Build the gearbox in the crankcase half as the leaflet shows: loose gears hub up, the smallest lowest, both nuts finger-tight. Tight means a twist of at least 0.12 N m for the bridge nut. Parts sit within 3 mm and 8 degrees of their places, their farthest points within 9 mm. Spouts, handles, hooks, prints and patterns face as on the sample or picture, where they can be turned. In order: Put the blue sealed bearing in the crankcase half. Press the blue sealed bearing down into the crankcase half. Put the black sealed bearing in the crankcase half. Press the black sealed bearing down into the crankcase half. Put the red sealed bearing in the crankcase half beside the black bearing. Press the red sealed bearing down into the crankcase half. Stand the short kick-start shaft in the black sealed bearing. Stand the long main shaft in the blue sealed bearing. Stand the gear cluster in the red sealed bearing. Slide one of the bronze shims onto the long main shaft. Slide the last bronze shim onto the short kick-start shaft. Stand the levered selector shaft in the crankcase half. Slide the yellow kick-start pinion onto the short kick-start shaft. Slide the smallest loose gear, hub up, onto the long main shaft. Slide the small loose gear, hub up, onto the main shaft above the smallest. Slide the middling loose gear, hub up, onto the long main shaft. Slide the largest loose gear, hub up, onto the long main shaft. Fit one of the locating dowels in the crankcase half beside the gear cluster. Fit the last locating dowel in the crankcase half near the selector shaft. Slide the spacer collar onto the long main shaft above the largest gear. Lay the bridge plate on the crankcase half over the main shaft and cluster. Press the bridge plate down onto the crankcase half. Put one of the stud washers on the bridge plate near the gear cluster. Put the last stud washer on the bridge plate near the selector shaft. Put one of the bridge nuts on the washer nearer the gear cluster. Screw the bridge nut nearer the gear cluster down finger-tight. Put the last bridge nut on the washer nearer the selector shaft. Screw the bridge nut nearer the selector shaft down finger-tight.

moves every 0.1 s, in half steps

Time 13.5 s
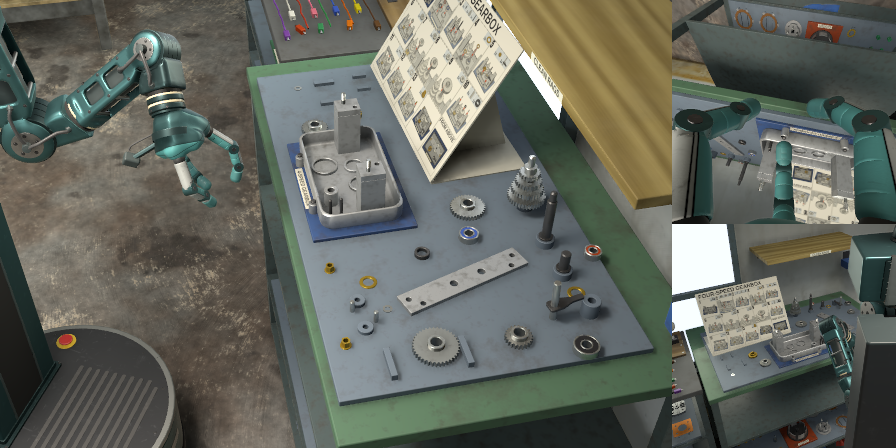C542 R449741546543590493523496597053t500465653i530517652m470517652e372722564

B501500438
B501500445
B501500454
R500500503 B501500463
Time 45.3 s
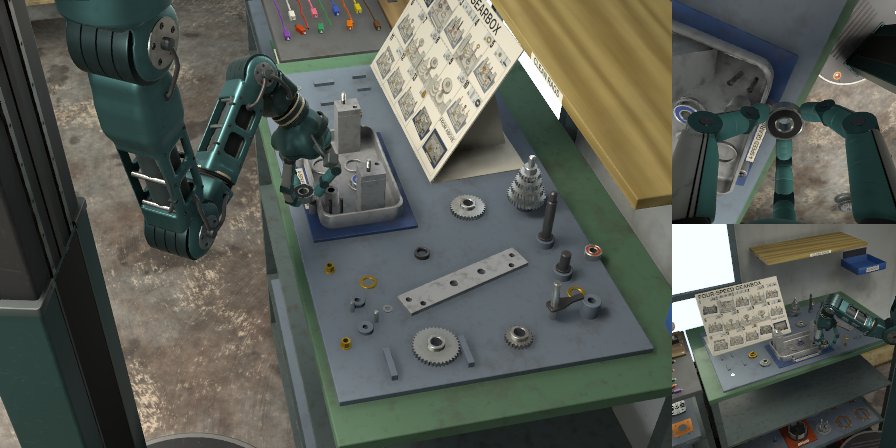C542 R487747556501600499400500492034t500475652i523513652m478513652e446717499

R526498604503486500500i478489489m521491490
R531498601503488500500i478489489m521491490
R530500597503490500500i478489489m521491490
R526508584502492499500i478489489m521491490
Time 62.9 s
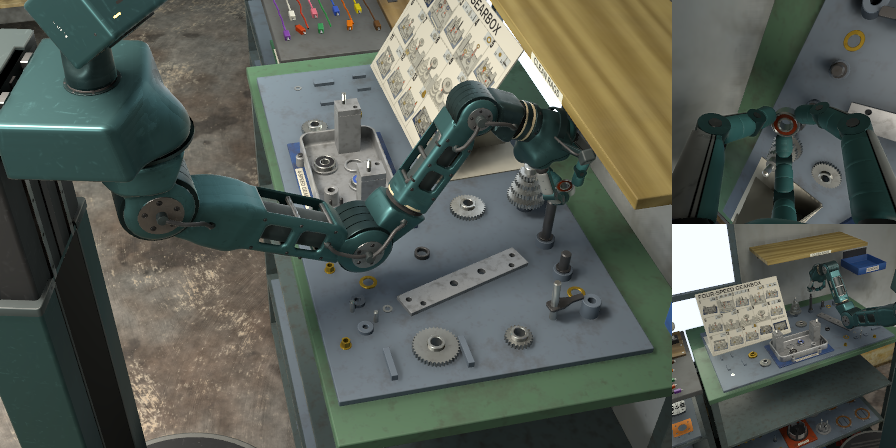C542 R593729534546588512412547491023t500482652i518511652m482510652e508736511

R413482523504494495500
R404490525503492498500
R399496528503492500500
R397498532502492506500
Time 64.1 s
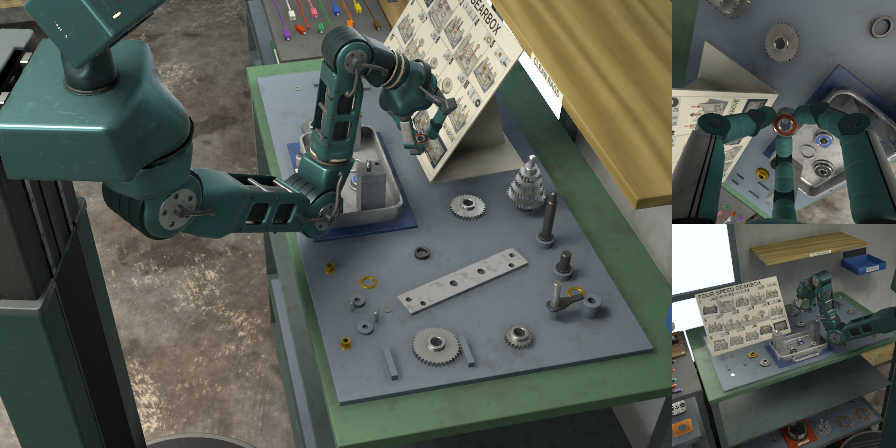C542 R536730568524596515407527476023t500482652i518511652m482510652e488740537

R488564541484496522500
R495560521485498521500
R500546507486500518500
R501524502491500511500
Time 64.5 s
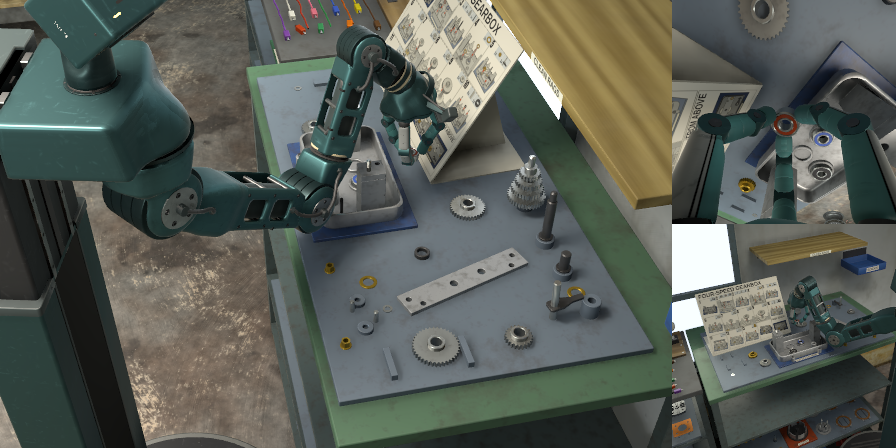C542 R534742573509600503404509473023t500482652i518511652m482510652e487740538

hold
hold
hold
hold
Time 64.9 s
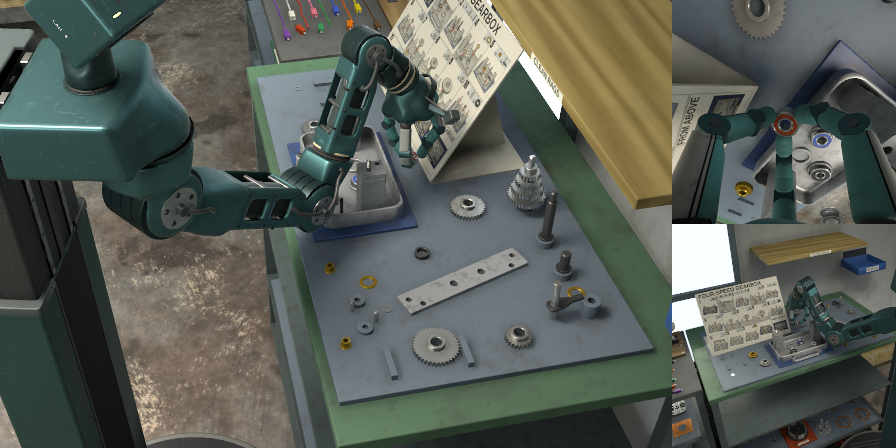C542 R534743573507600502404507473023t500482652i518511652m482510652e487740538

hold
R500502500
hold
hold
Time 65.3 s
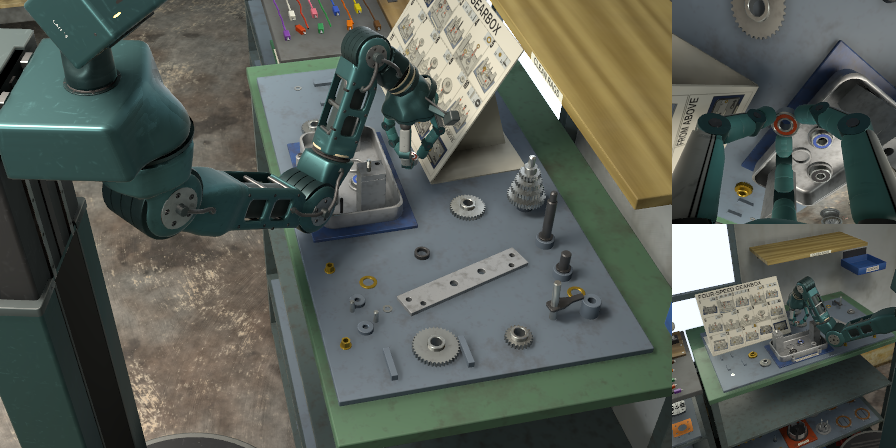C542 R534744573507600502404507473023t500482652i518511652m482510652e487740538

Re495496496
Re493494493
Re491494491
Re491494491
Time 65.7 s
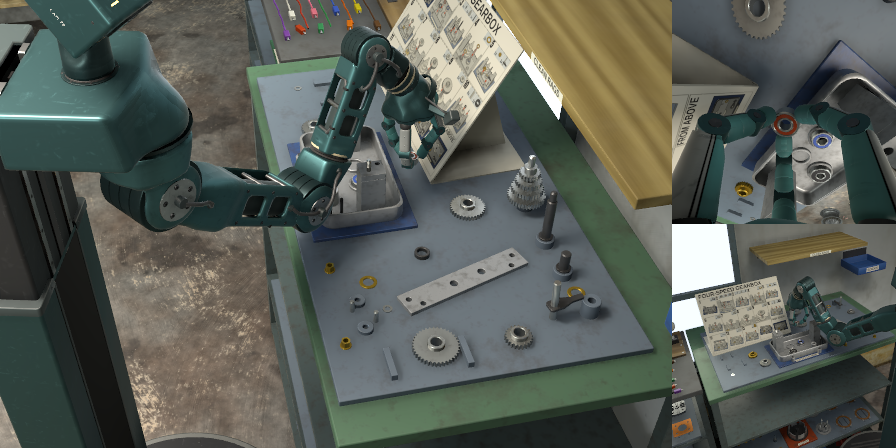C542 R534743573507600502404507473023t500482652i518511652m482510652e486739537

Re490492490
Re489490488
Re488488487
Re488486487
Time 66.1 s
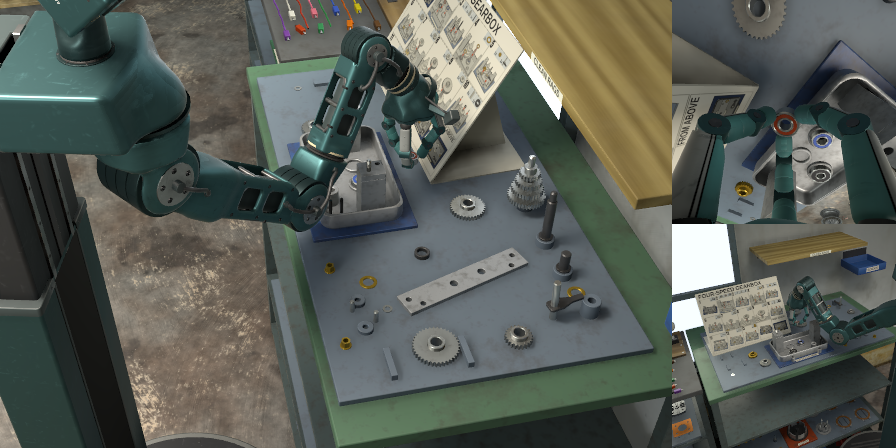C542 R534743573507600502404507472023t500482652i518511652m482510652e484736535

Re487486485
Re487484485
Re487482485
Re487482485
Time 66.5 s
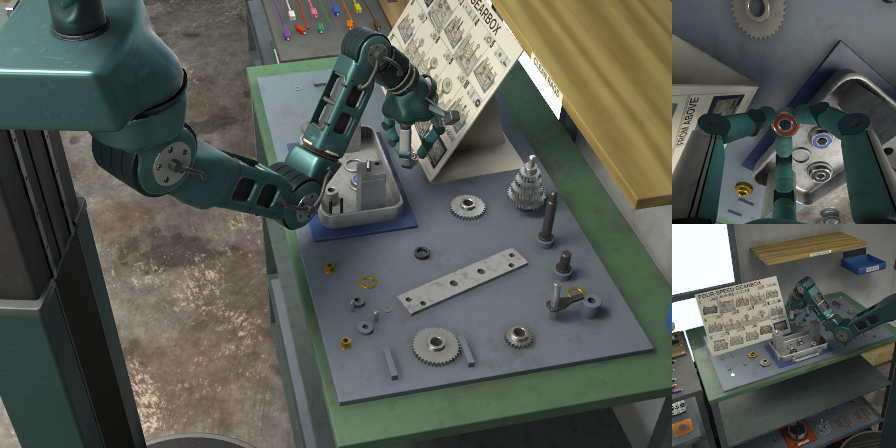C542 R534743573507600502404507473023t500482652i518511652m482510652e481733532

Re487482485
Re487480485
Re487478485
Re487478485
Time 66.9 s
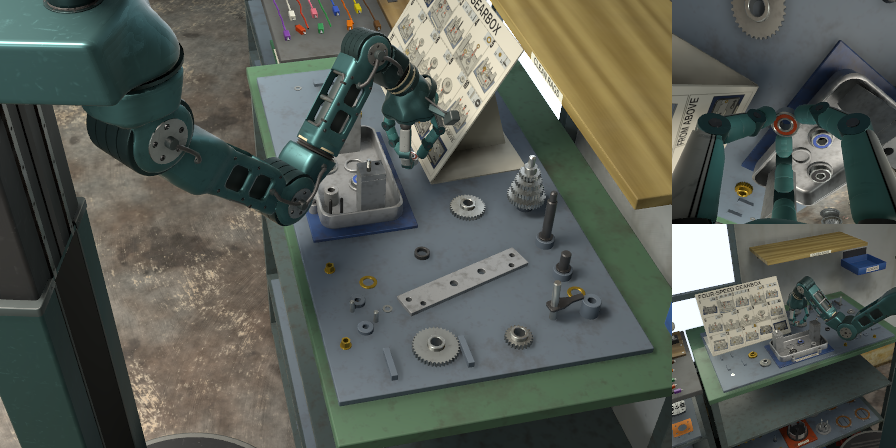C542 R534744573507600502404507473023t500482652i518511652m482510652e478728529

Re487478485
Re487476485
R500500500e487474485
Re488474487
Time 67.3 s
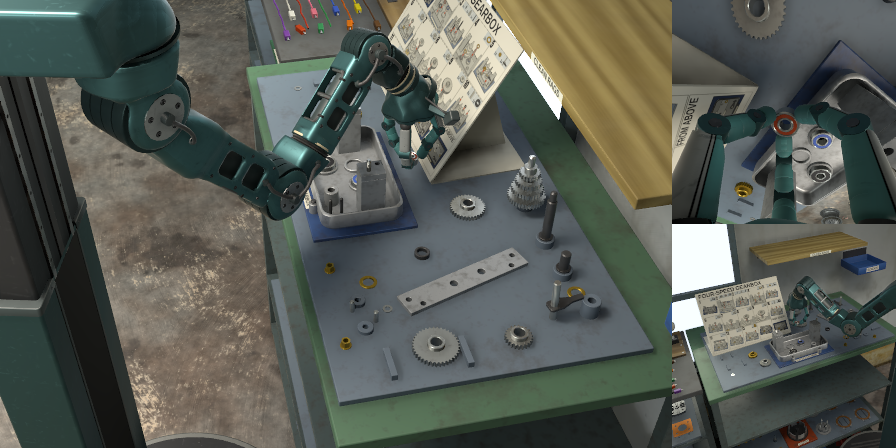C542 R534744573507600502404507472023t500482652i518511652m482510652e476722526

Re488474487
Re488472487
Re489470488
Re489470488
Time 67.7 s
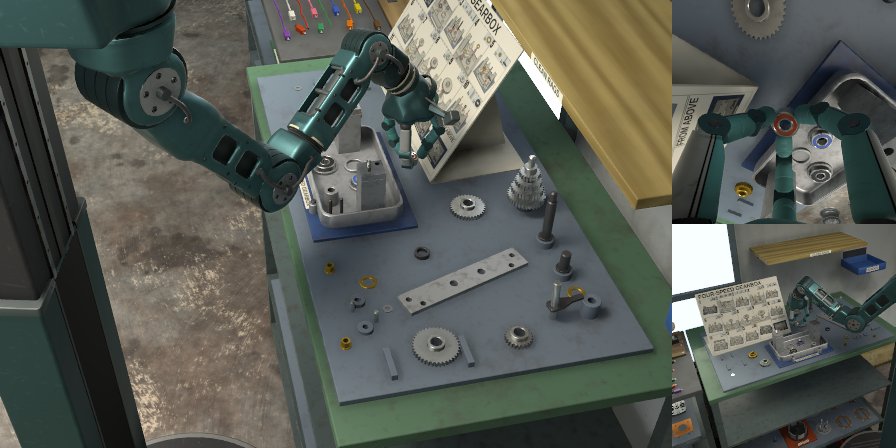C542 R534744573507600502404507472023t500482652i518511652m482510652e473716523

Re489470488
Re490470490
Re491476491
R500498500e494480495
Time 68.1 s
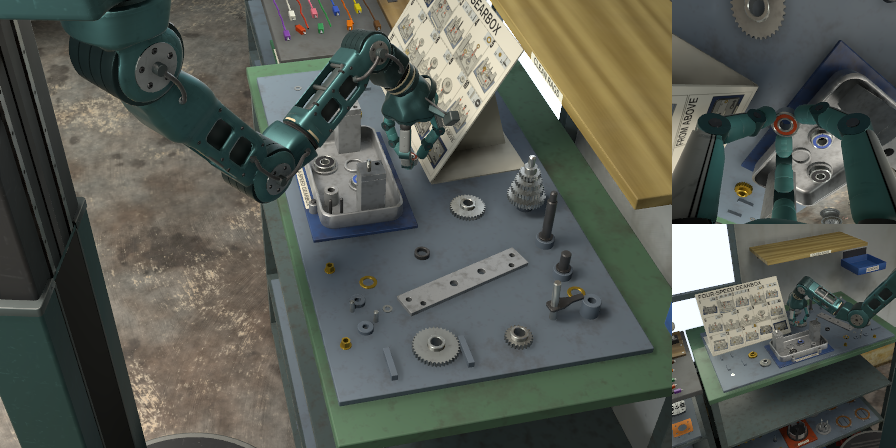C542 R534744573507600502404507472023t500482652i518511652m482510652e471709521

Rt500514493i480490489m519489489e496482495
Re496486495
Re496488495
hold
